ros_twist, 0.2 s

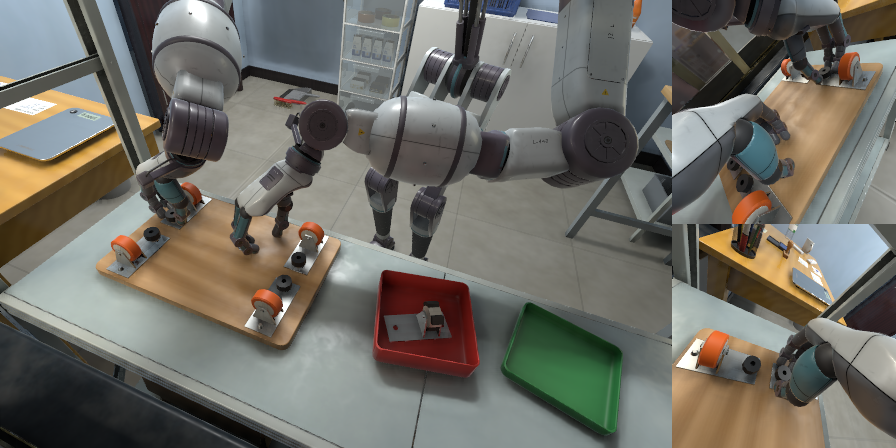R 823 -165 752, 0 0 -100, 9 -100 0, 24, tips 22 36 152, 34 82 154, 9 79 153. L 732 16 747, 1 -1 -100, -98 20 -1, 36, tips 22 -33 152, 33 -88 154, 9 -91 154. Base. Camera 1033 414 1253, -58 -43 -69, -65 76 7

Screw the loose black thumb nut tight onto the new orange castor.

right_twist: {linear: {x: 0.002, y: 0.001, z: 0.003}, angular: {x: 0.03, y: -0.01, z: 1.49}}
right_gripper: {position: 0.035}
right_thumb: {thumb_x: -0.002, thumb_y: -0.015, thumb_z: 0.003}
right_index: {index_x: -0.002, index_y: 0.011, index_z: 0.000}
right_middle: {middle_x: 0.000, middle_y: 0.011, middle_z: 0.003}
left_twist: {linear: {x: 0.000, y: 0.000, z: 0.000}, angular: {x: 0.00, y: 0.00, z: 0.00}}
left_gripper: {position: 0.046}
left_thumb: {thumb_x: 0.000, thumb_y: 0.000, thumb_z: 0.000}
left_index: {index_x: 0.000, index_y: 0.000, index_z: 0.000}
left_middle: {middle_x: 0.000, middle_y: 0.000, middle_z: 0.000}
cmd_vel: {linear: {x: 0.000, y: 0.000}, angular: {z: 0.00}}
